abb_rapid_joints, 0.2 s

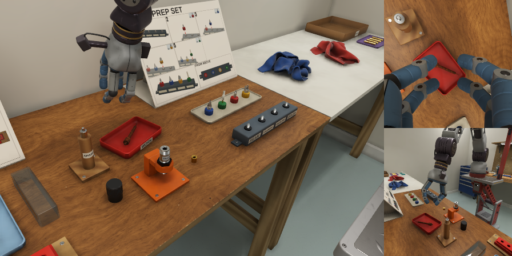R joints -19 42 100 -11 17 49, 819 203 170, 35 6 -94, 88 -35 30, 26, tips 19 -21 146, 18 20 146, -18 21 146, -18 -21 146. Torso joints 554. Camera 272 513 500, 56 -60 -57, -69 -72 8
MoveAbsJ [-19.0,42.5,100.4,-11.0,17.0,49.0], vmax, fine, tool0;
g_MoveTo 25.8;
Set_thumb [18.5,-21.3,146.4];
Set_index [18.4,20.4,146.2];
Set_middle [-18.4,20.9,146.4];
Set_ring [-18.4,-20.6,146.1];
Set_torso [554.4];

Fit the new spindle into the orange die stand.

MoveAbsJ [-20.5,41.7,103.7,0.6,8.6,54.8], vmax, fine, tool0;
Set_thumb [18.5,-20.9,146.3];
Set_index [18.4,20.5,146.1];
Set_middle [-18.4,21.0,146.4];
Set_ring [-18.4,-20.7,146.1];
